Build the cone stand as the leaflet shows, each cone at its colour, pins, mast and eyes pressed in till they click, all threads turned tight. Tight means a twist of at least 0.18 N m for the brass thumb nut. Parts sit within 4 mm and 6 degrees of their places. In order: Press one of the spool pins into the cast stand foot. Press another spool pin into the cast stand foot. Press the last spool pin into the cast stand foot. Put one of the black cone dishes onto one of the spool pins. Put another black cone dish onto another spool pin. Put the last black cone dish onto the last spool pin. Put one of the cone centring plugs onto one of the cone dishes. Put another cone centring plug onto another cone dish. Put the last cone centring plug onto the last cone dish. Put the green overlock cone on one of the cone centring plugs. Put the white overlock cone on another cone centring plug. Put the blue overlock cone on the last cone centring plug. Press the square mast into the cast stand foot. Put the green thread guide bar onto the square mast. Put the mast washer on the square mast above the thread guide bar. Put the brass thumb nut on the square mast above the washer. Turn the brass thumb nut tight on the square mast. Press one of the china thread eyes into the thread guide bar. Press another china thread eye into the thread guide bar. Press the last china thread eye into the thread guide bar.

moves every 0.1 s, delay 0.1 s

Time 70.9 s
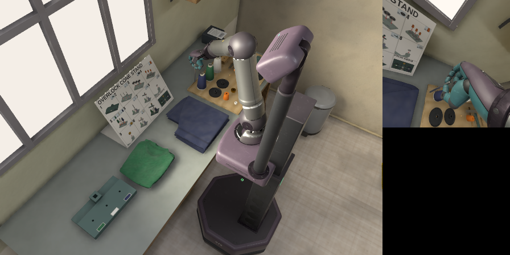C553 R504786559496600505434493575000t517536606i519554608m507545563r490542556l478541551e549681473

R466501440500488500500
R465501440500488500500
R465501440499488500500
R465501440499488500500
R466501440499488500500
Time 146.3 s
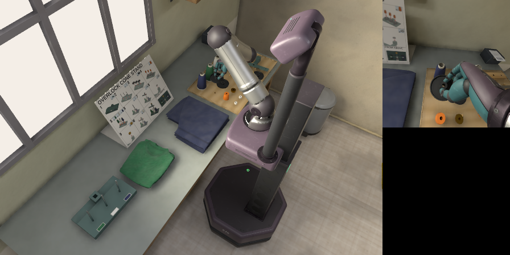C553 R539809574465591477444500583008t515530624i515561625m507545563r490542556l478542551e530704518

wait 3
R501500500
hold
hold
B499504500
B497514500
B493529500
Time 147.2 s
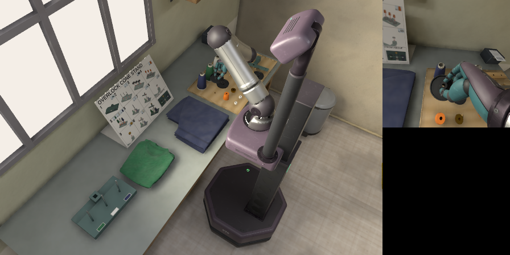C553 R538809573465591477444500583008t515530624i515561625m507545563r490542556l478542551e530704517

B490543501
B488553501
B486559501
B486560500
B487556501
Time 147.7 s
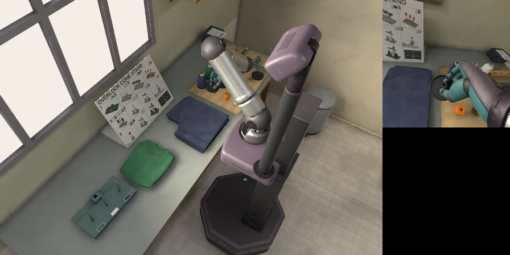C553 R529809549465591477444500583008t515530624i515561625m507545563r490542556l478542551e520704491

B489547501
B492535501
B495521500
hold
hold
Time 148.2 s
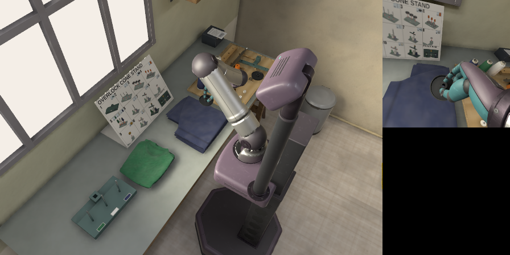C553 R522809530465591477444500583008t515530624i515561625m507545563r490542556l478542551e515705475

hold
hold
hold
hold
hold
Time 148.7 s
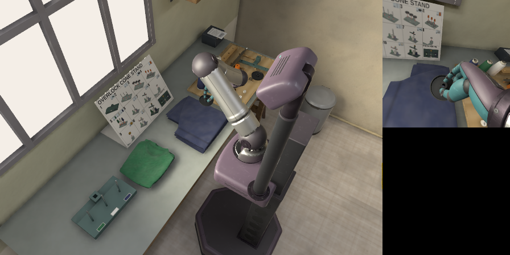C553 R523809531465591477444500583008t515530624i515561625m507545563r490542556l478542551e515704476

R500492498500499500500
R498484496
R492475488500497500500
R484472479500496500500
R473474467500494500500
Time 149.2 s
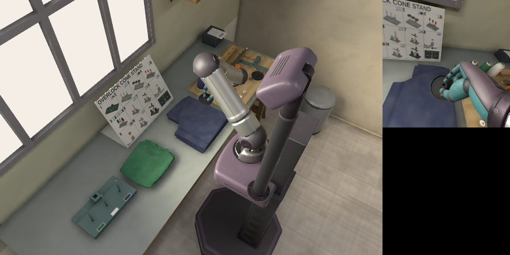C553 R520802528466591476442500581008t515530624i515561625m507545563r490542556l478542551e517699468

R465480457500492500500e508475446
R459487450500491500500t502516495i502485495r500501500e510478445
R457493447500490500500e512482448
R456497446499489500500e515484453
R456499446499488500500e517487458
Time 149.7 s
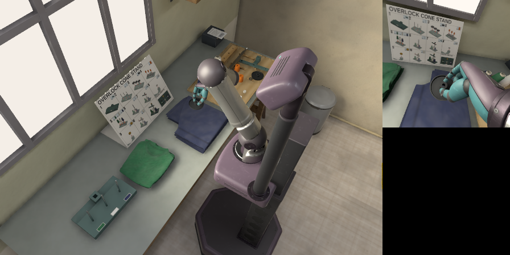C553 R505797510469591472433500574008t515530624i515561625m507545563r490543556l478542551e521689445

R456500447500488500500e518489462
R457500447500488501500e517490466
R457500446500487501500e516492470
R457499446500486501500e514494474
R456500447500486500500e511497477
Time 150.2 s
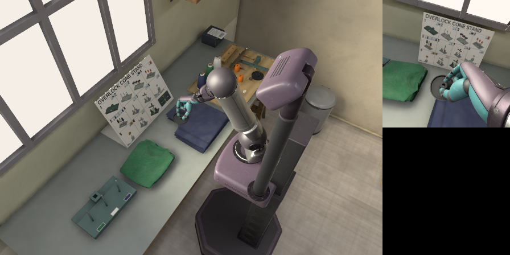C553 R486797486475591467420500561008t516530624i515561625m507545563r490543556l478542551e528685431

R456499447500486500500e507499479
R456500447499486500500e503501480
R456500446500485501500e499503481
R456500447500485501500e496505482
R456499447500485501500e493506482
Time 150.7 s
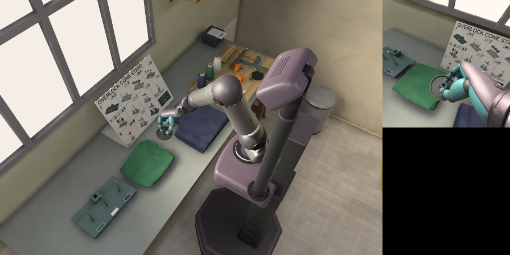C553 R467798463483591462409500542008t516530624i515561625m507545563r490543556l478542551e530686422

R457499447500486500500e491508482
R456499446499486500500e488510482
R456500446499486500500e486512482
R456500447500485501500e484514482
R457500447500485501500e483515482
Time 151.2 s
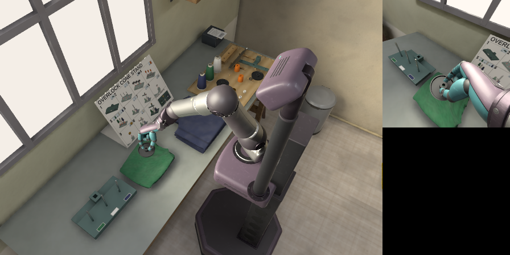C553 R446798438492591459402501519008t516530624i515561625m507545563r490543556l478542551e524691414

R457499447500486501500e482516482
R457499447500487500500e481518483
R456499446500487500500e480520483
R456499447500487500500e479523483
R456499446499488501500
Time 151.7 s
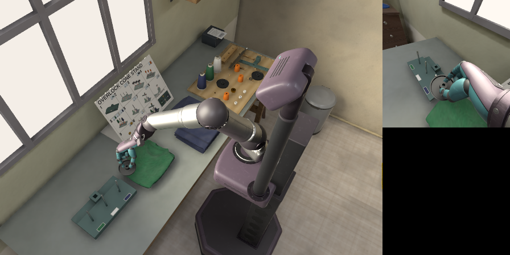C553 R429798417500591459400501501008t516530624i515561625m507545563r490543556l478542551e516699407

R457499446499489501500
R457500446499489501500
R457500447500490501500
R457501448500491501500
R460503451500492501500
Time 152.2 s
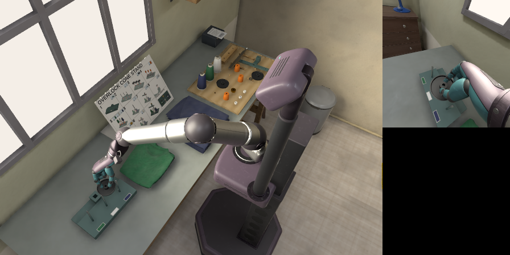C553 R409798393507591459401501484008t516530624i515561625m507545563r490543556l478542551e506711401

R464506455500493501500
R472510465500495501500
R480513475499497501500
R489512486499498500500
R495509494
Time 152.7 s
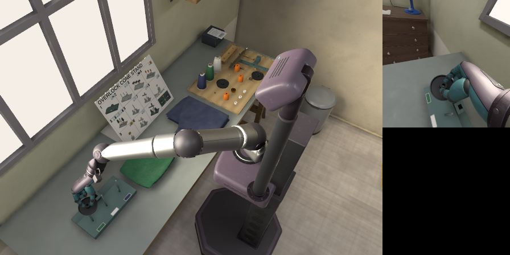C553 R396803377511591460403501475008t516530624i515561625m507545563r490543556l478542551e498724398

R499505498
R501502500500500501500
hold
hold
hold
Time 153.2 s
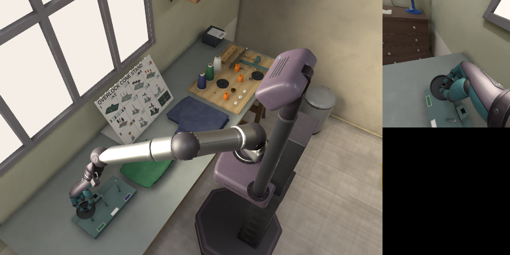C553 R395805376511591460403500474008t516530624i515561625m507545563r490543556l478542551e497726398

hold
hold
R502498501
R502497501
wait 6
R501500501
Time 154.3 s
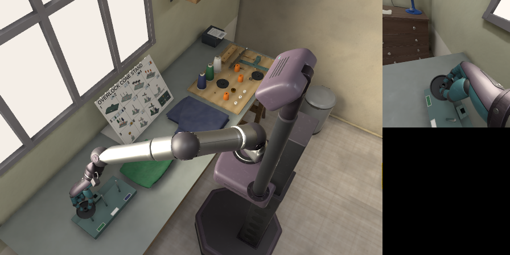C553 R395804376511591460403500474008t516530624i515561625m507545563r490543556l478542551e497725398

R500502502
R500504502
R500505502
R501505501
R501505501
R501505501
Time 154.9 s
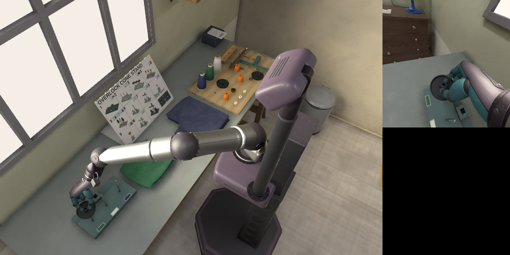C553 R395806376511591460403500474008t516530624i515561625m507545563r490543556l478542551e496727399

R501505501
R501504500
R501505500
R502504500
hold
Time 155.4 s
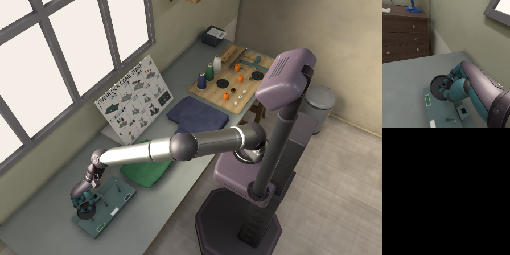C553 R394809376511591460403500474008t516530624i515561625m507545563r490543556l478542551e495728399

R502500501
hold
hold
R501507500
R501516500
R501530500
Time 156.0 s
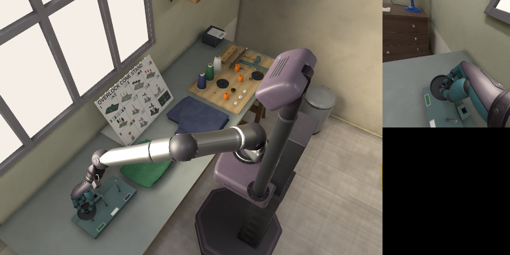C553 R394813377511591460403500474008t516530624i515561625m507545563r490543556l478542551e495729399

R501539500
R502543500
R502542501
R502533501
R501524501
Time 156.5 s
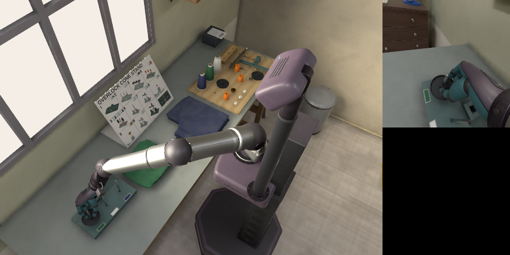C553 R395830377511591460403500474008t516530624i515561625m507545563r490543556l478542551e490738400

R501514500
R502509500
R502504500t501516494
hold
R501500500
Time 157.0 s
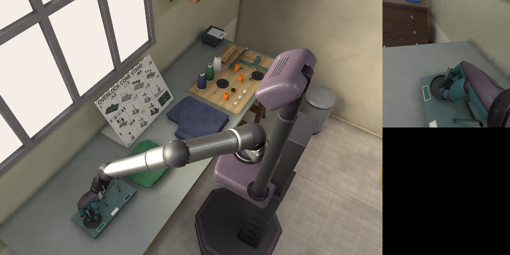C553 R395834377511591460403500474008t516531624i515562626m507545563r490543556l478542551e489741400

hold
hold
hold
Rt500508498i501492498
R502498501t501500500i500499500
Rt500498500i500502500
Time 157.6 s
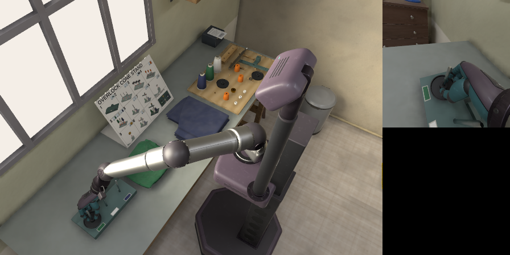C553 R395834377511591460403500474010t515529624i515563626m507545563r490543556l478542551e489741400

R502496500t500496500i500504500
R501490500t500493500i500509499m500500502r500499502l500499501
R501481500m500497504r500497504l501497503
R501469500t500497501i500504500m500500506r500499505l500499504
R502459500m500500506r500499503l501499503
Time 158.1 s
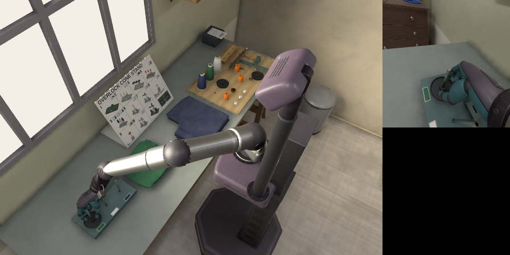C553 R394828377511591460403500474020t515522624i515571625m507543567r490541560l478540553e491738400

R503448501500501500500m500500506r500500502l501499505
R504440504500502500500m500500505r500500502
R509439512500504500500m500500503r500500502l500500504
R516443520500506500500r500500502l500500502
R525452533500508500500m500500501r500500502
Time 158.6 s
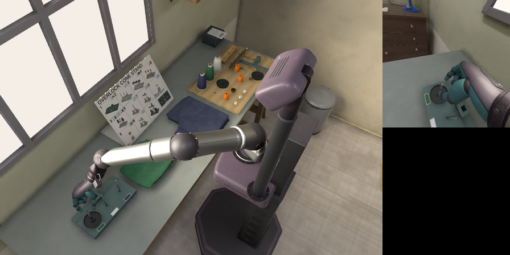C553 R397805380509591459402500478020t515523625i515571626m507543573r490541563l478539559e498723399

R532460542500509500500r500500502
R537471549500510500500r500500502
R540480553500510500500e528464509
R542488554500510499500r500499501
R543493556500511499500
